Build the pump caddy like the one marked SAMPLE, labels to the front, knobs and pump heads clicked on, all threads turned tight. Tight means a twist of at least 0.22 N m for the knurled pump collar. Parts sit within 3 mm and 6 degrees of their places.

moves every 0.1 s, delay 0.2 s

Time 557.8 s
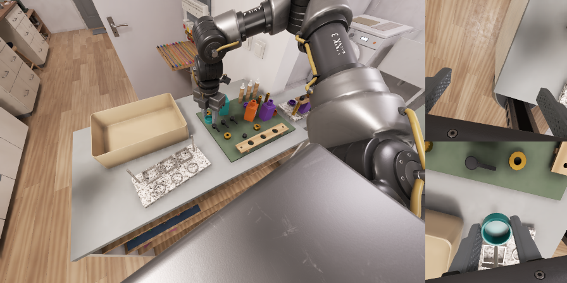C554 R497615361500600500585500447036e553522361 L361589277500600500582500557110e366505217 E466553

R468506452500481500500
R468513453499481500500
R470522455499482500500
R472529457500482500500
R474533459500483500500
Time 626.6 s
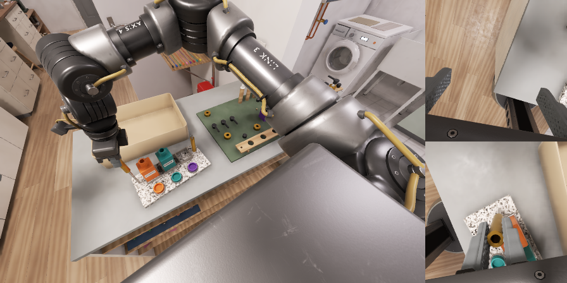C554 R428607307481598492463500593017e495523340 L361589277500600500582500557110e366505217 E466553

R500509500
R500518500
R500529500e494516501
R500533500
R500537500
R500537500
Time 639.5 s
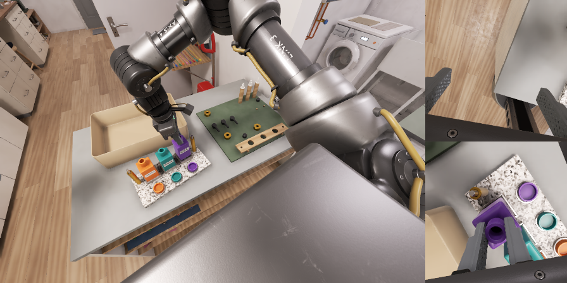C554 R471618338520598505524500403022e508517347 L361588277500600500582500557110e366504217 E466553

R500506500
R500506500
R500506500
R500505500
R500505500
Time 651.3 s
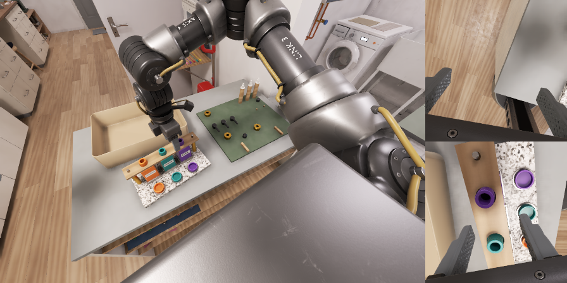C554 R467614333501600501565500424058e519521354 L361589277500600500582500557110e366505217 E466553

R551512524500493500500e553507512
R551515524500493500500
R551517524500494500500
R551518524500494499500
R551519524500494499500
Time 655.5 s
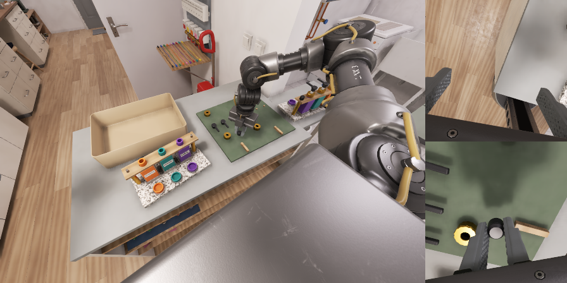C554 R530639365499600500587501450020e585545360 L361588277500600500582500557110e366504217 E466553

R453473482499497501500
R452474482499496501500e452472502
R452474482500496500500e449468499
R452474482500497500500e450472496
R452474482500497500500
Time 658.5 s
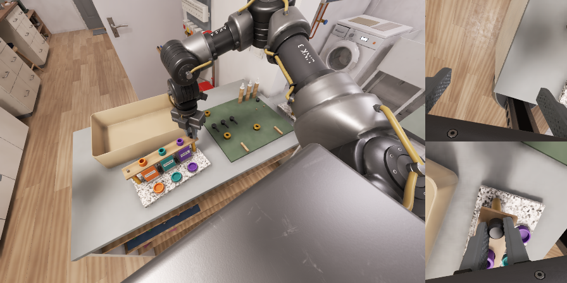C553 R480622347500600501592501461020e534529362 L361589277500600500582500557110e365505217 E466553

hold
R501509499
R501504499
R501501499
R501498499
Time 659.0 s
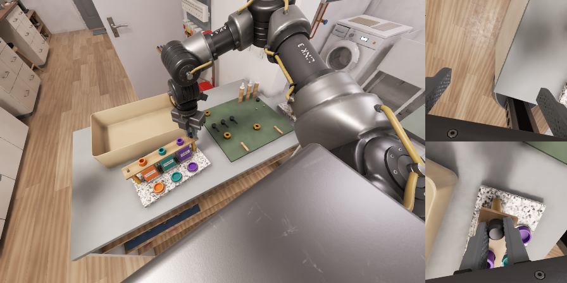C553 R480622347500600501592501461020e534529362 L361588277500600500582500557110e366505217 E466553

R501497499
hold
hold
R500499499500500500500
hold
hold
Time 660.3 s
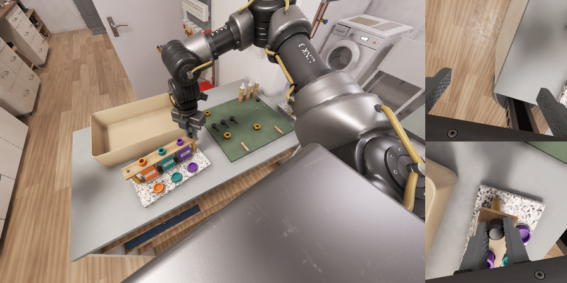C554 R480622346499600500592500461020e535529361 L361588277500600500582500557110e366504217 E466553

hold
hold
R501497500
R502487500
R505478504500499500506
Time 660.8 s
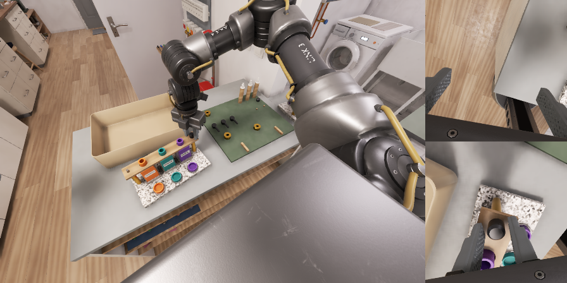C554 R480622346499600500592500461031e535529361 L361588277500600500582500557110e366504217 E466553

R516479515502497499500
R528487527504494498500
R538498538505492498500
R542505543505492498500e538501503
R544509545505492498500e539504502
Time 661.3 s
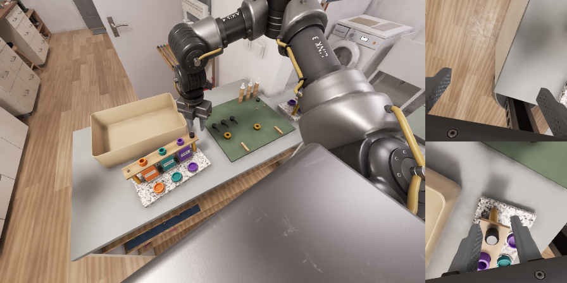C554 R488615353501600503594500466037e542524361 L361588277500600500582500557110e366504217 E466553

R544510544505492498500e539506501
R543510544506491498500e539508500
R543510544506491499500e538510499
R542511544506491499500e537511498
R543511544506491499500e534512497
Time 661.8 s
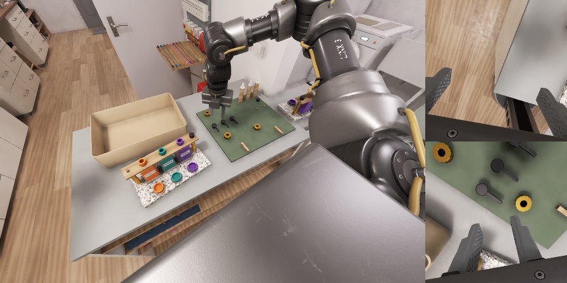C554 R508619375503599512598500480037e560526362 L361588277500600500582500557110e366504217 E466553

R543511544507491499500e534511495
R542511543507492499500e534513494
R542510543506491499500e534519494
R541509543506491500500e534522493
R542509544506491500500e530523493
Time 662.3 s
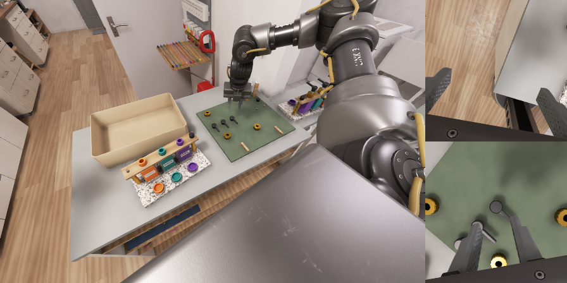C554 R529624396501598522600500494037e578532360 L361588277500600500582500557110e366504217 E466553

R542510544507491500500
R542510544507491500500
R542509544507491501500e520518493
R541509544506491501500
R540509543506491501500
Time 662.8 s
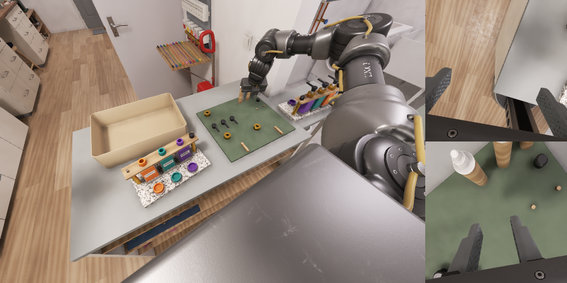C554 R549629418497595531600500509037e592541357 L361588277500600500582500557110e366504216 E466553

R538508541506492501500
R532509535506493501500
R521511524504495501500
R510512512
R501508504501499500500
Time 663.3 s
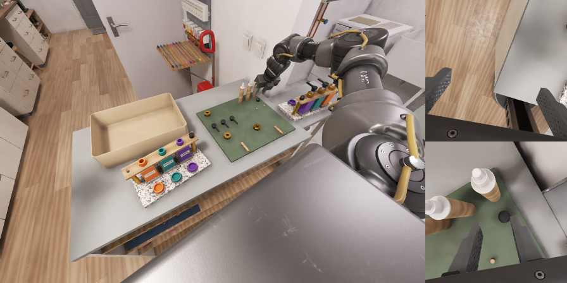C554 R568634437491592539597500522037e595548356 L361588277500600500582500557110e366504216 E466553

R499503501
hold
hold
hold
R499501500
R499507500
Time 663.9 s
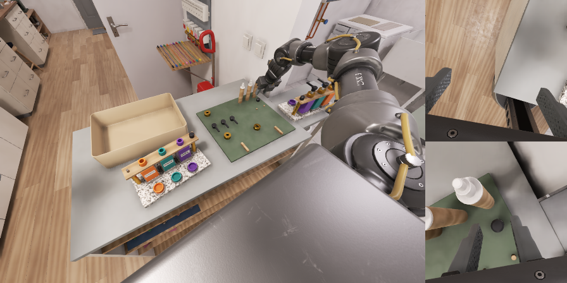C554 R569637439491591539597500524037e594551356 L361588277500600500582500557110e366504217 E466553

R498515500
R499522500
R499525500
R500521500
R499515499
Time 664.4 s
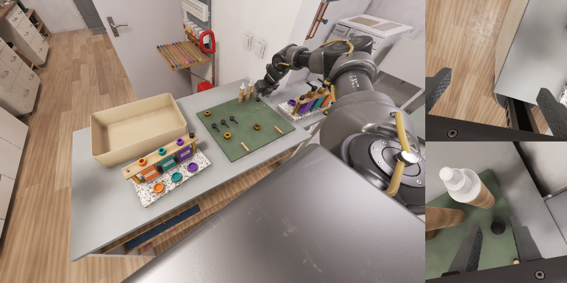C554 R569643439491591539597500524037e593553357 L361588277500600500582500557110e366504217 E466553

R500507500
hold
hold
R500500499500500500463
hold
R500500500
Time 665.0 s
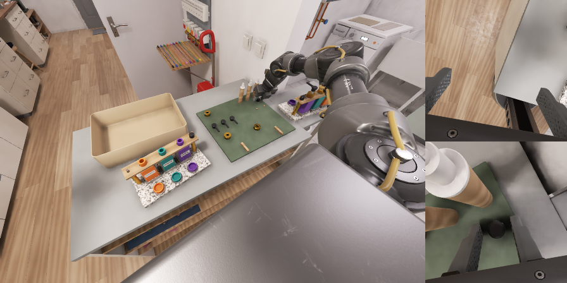C554 R568648439491591539597500524037e591557358 L361588277500600500582500557110e366504217 E466553

hold
hold
hold
R500498500
R499491499
R496484496500499500500
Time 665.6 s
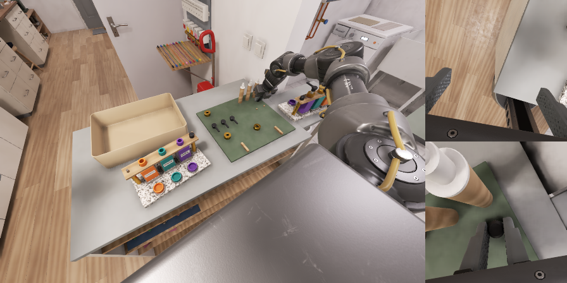C554 R568648439491591539597500524019e591557358 L361588277500600500582500557110e366504217 E466553

R485482486500496500500
R472484475500493500500
R463485465500491500500e515486492 Le500500500
R458485461500490501500e511486494
R456485460499490501500e510489494
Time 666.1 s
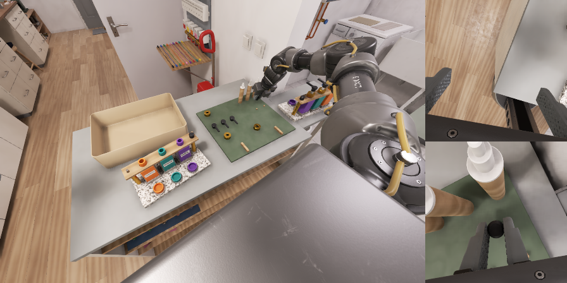C554 R563642434489591539596499528019e595553356 L361588277500600500582500557110e366504217 E466553

R456486460499489500500e503492498
R456486460499489500500
R456485460500489500500
R457484460500490500500
R456483460499490500500
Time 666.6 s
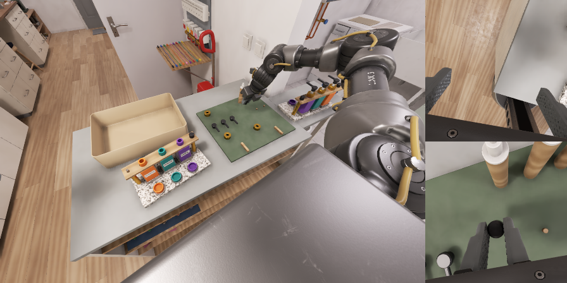C554 R543635415482591537590500544019e599547354 L361588277500600500582500557110e366504217 E466553

R457483460499489500500e485488507
R456483461499489500500e482487508
R457483461500489500500e478487509
R456483460500490500500e474487510
R457483460500490500500e471485510
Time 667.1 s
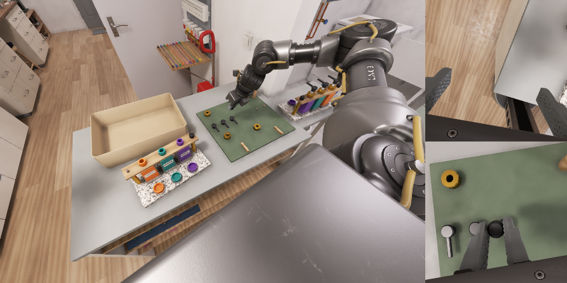C554 R522627396476591533581500559019e594543356 L361588277500600500582500557110e366505217 E466553

R458483460499490500500e468486510
R457484461499489500500e465484509
R457486461499489500500e460484508
R456488460500489500500e456484507
R456489459500489501500e454485505
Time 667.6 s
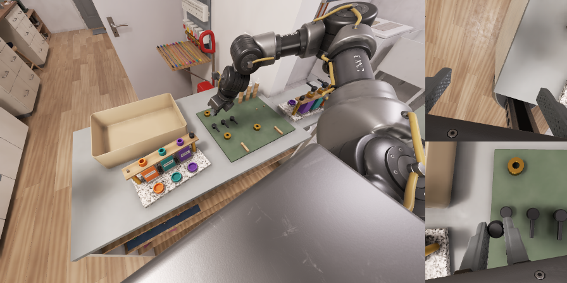C554 R501619376471591528569500572019e579536361 L361589277500600500582500557110e366505217 E466553

R456490458500489501500
R456490458499489500500
R456490459499489500500
R456491459500489500500
R456493459500490500500
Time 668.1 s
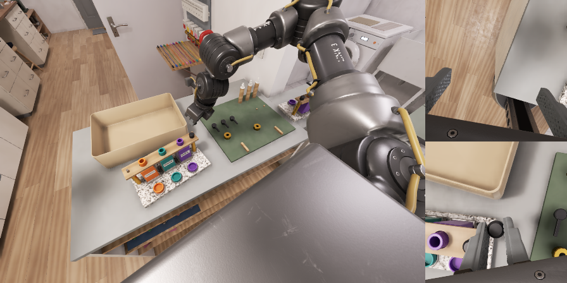C554 R480614357466591522555500584019e556529363 L361588277500600500582500557110e366504217 E466553

R456495458500490500500e445490489
R455497458500489500500e446492487
R456499458500488500500e447495484
R456500458500489501500e450499483
R456501458500489501500e451502481
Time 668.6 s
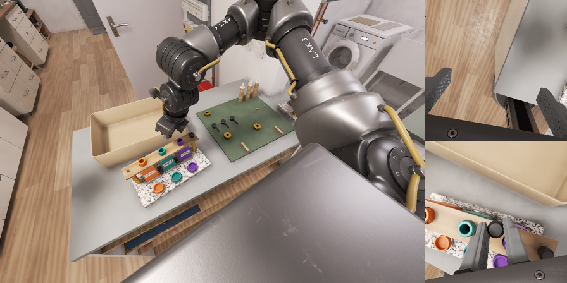C554 R459610336463591516539500592019e530524359 L361588277500600500582500557110e366504217 E466553

R456501459500489501500e453503479
R457501460500489500500e455503477
R461502463499490500500e461504478
R469504469499492500500
R482510482
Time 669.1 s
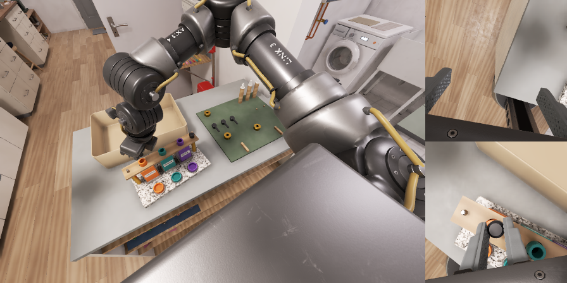C554 R437611316460591509521500598019e506524349 L361588277500600500582500557110e366504217 E466553

R492514492500498501500
R498511499
hold
hold
R501500500
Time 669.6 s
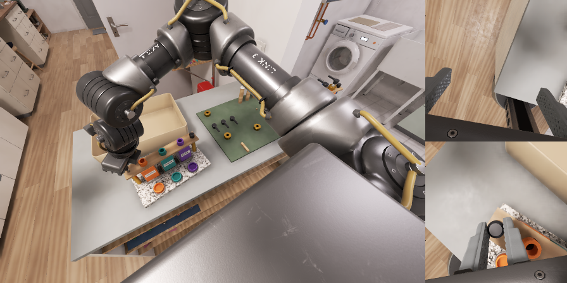C554 R429616307460591505514500599019e497529344 L361589277500600500582500557110e366505217 E466553

hold
R501501500
R501502501
R501503500
R501504500
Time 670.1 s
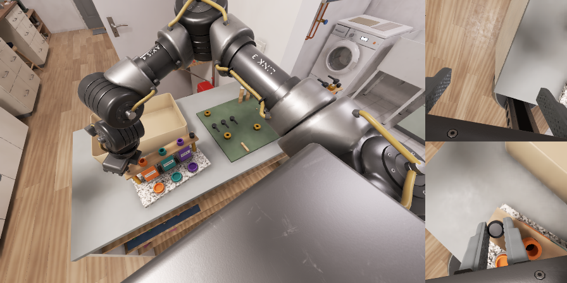C554 R429616308460591505514500599019e497529344 L361589277500600500582500557110e366505217 E466553

R501505500
R500505500
R500506500
R500507500
R501508500
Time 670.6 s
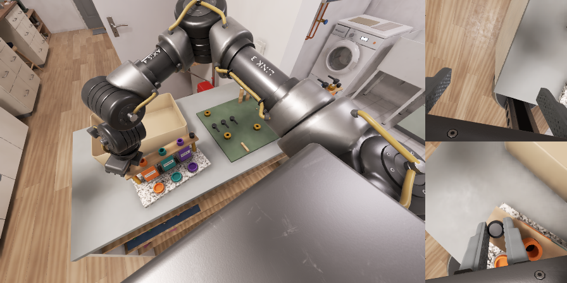C554 R429618308460591505514500599019e497531344 L361589277500600500582500557110e366505217 E466553

R500508500
R500508500
R501510500
R501513500
R501515500
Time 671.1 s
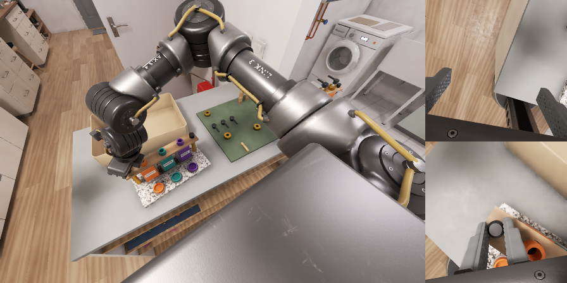C554 R429621308459591506514500599019e496533345 L361588277500600500582500557110e366505217 E466553

hold
R501515500
R501512500
R501508500
R501504500
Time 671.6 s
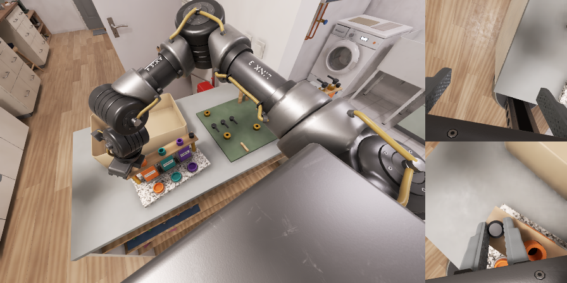C553 R428621308457590506514500599020e496534346 L361588277500600500582500557110e365505217 E466553

R501501500
R501500500
hold
hold
R501499500500500499500
hold
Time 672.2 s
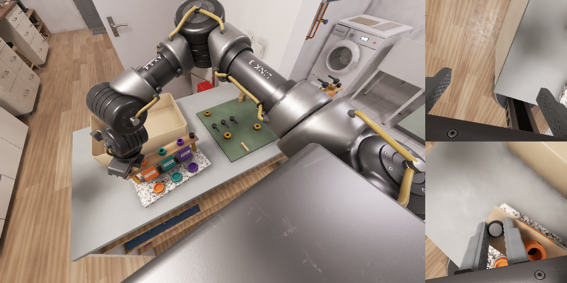C554 R429621308459591505514500599019e496533345 L361588277500600500582500557110e366504217 E466553

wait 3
R501498500
hold
hold
R501500500500500500500
hold
hold
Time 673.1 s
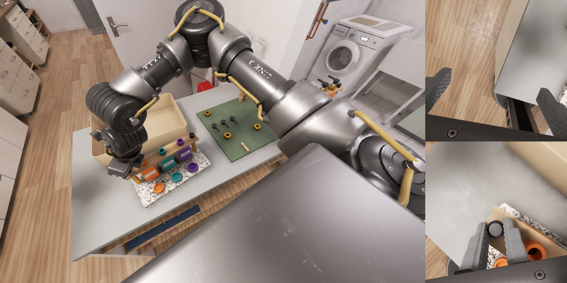C554 R429621308460591505514501599019e496533344 L361589277500600500582500557110e366504217 E466553

hold
R501500500500500500511
hold
hold
hold
hold
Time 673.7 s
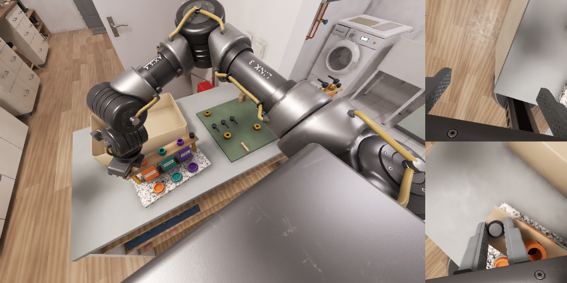C554 R429621308459591505514501599028e496534345 L361589277500600500582500557110e366505217 E466553

hold
R500495500
R501485501
R507478508500501500500
R518480521500505499500
R530487534500509498500
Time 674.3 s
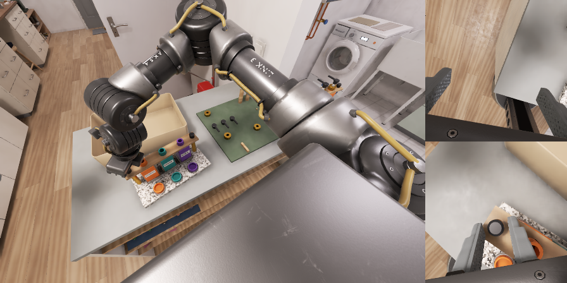C554 R429618308460591505514501599030e497532345 L361589277500600500582500557110e366505217 E466553

R538493544500512498500
R543496548500513498500
R543498548499513498500e547494520
R543498548499513497500
R542497547499512497500
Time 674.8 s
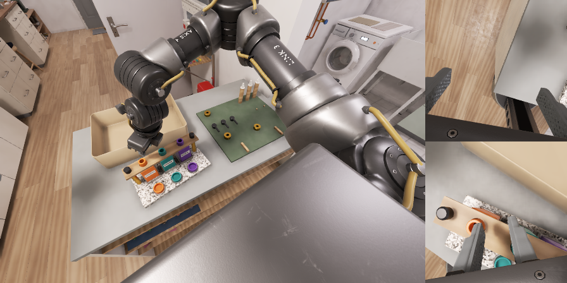C554 R445613326463592511530500595030e512527353 L361588277500600500582500557110e366505216 E466553

R542497547499512497500
R542498548499513498500
R543498548499514498500
R543498548499513498500e546500505
R542497547499512498500e544499502
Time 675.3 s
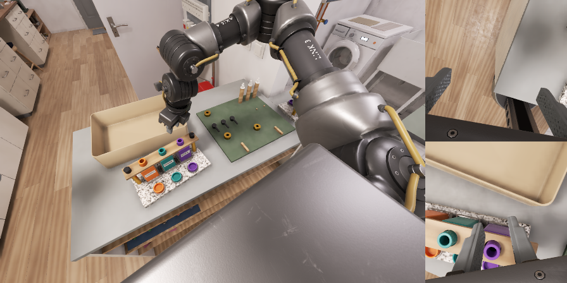C554 R465612350470594516550501587030e536526361 L361588277500600500582500557110e366505217 E466553

R542497547499512498500
R542498547499513498500
R542498547499513498500
R543498547499513498500
R542497547499513498500e529500496
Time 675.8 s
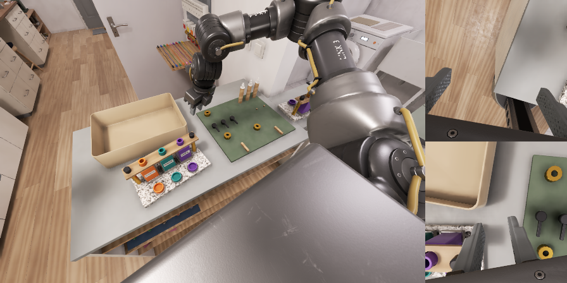C554 R486610373477595520567501574030e558527362 L361588277500600500582500557110e366504217 E466553

R542498547499513498500
R542497547499513498500
R543498547499513498500
R542497547499513499500
R542498546498513499500
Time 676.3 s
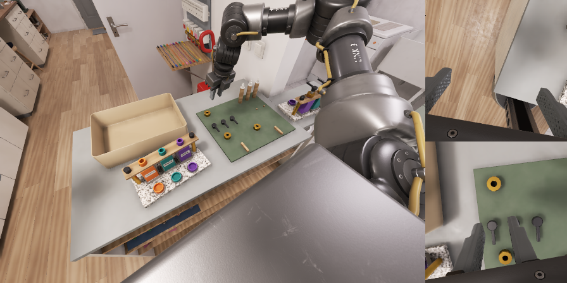C554 R506609396484596522581500558030e572529361 L361588277500600500582500557110e366504217 E466553

R542498546498513499500
R543498546498513498500e496500501
R542497547499513498500e490499502
R540496546499512499500
R537497542499511499500
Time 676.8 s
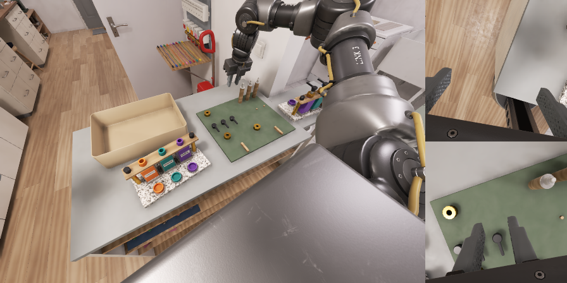C554 R527608418491597521592500539030e575531361 L361588277500600500582500557110e366505217 E466553

R531500535499510499500
R519506523
R509510511500503499500
hold
hold
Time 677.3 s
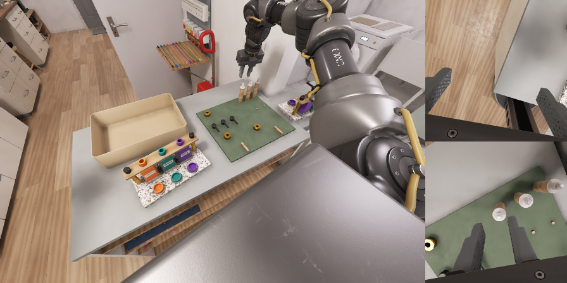C554 R541609435495598520597500525030e565533363 L361588277500600500582500557110e366504216 E466553

R500500500
hold
hold
R499509500
R499517500
R499527500500501501500
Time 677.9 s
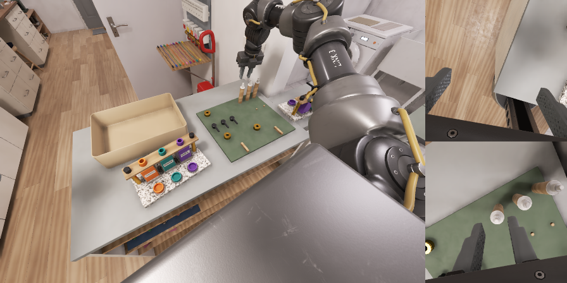C554 R542610435495598520597500524030e564534364 L361588277500600500582500557110e366504217 E466553

R499529500
R500526500
R500518500
R500509500
hold
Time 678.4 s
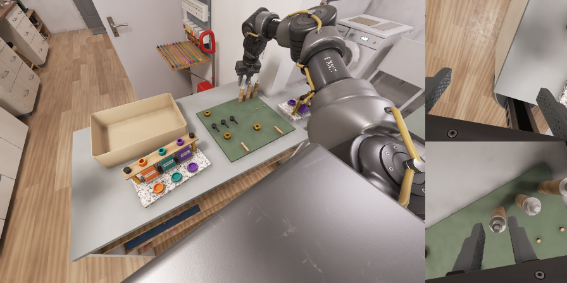C554 R541622435495598520597500523030e565541364 L361588277500600500582500557110e366505216 E466553

hold
R500499499501500500469
hold
R501500500
hold
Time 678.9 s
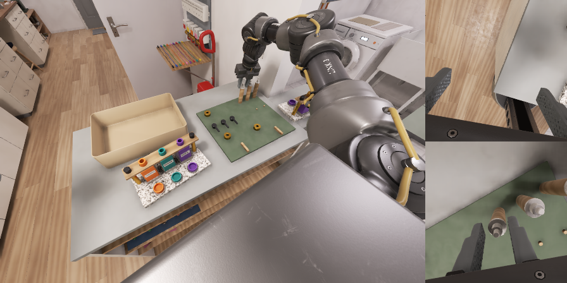C554 R541624435495598521597500523030e566542364 L361588277500600500582500557110e366504217 E466553

R500500500
hold
R500499500
R500490500
R500477500
R500460500
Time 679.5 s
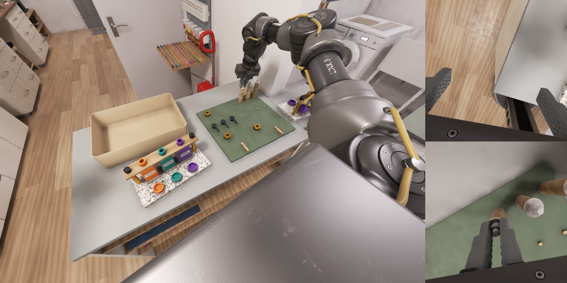C554 R541624435495598521597500523011e566542364 L361588277500600500582500557110e366505217 E466553

R500448500
R499443499
R498446497
R490459487
R482473476
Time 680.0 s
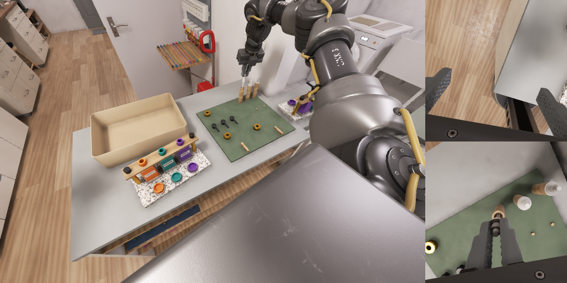C554 R541605436495598521597500523011e565532363 L361588277500600500582500557110e366505217 E466553

R473486464499501500500e521483491
R468493456e518483491
R465497452499502500500e513484492
R463498451e507484492
R463497451499502500500e500485494
